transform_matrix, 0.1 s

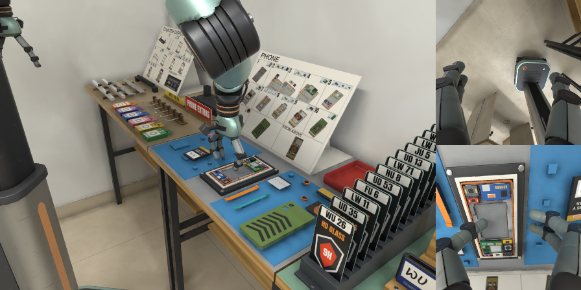R 245 -413 819, 0 0 -100, 76 65 0, 61, tips 0 -39 138, 12 39 139, -12 39 139. L 469 332 1027, 0 0 -100, 0 -100 0, 126, tips 0 75 145, 12 -74 147, -12 -74 147. Base. Camera -541 -486 1283, 88 11 -46, 12 -99 0
right matrix: -0.654 0.757 0.002 0.245 0.757 0.654 0.002 -0.413 0.000 0.003 -1.000 0.819; gripper: 0.061; thumb: 0.000 -0.039 0.138; index: 0.012 0.039 0.139; middle: -0.012 0.039 0.139
left matrix: 1.000 0.000 -0.001 0.469 0.000 -1.000 -0.001 0.332 -0.001 0.001 -1.000 1.027; gripper: 0.126; thumb: 0.000 0.075 0.145; index: 0.012 -0.074 0.147; middle: -0.012 -0.074 0.147
base: 0.000 0.000 0.000

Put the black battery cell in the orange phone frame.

right matrix: -0.654 0.757 0.002 0.247 0.757 0.654 0.001 -0.410 0.000 0.002 -1.000 0.821; gripper: 0.057; thumb: 0.000 -0.037 0.134; index: 0.012 0.036 0.135; middle: -0.012 0.036 0.135
left matrix: 1.000 0.000 -0.001 0.469 0.000 -1.000 -0.002 0.332 -0.001 0.002 -1.000 1.028
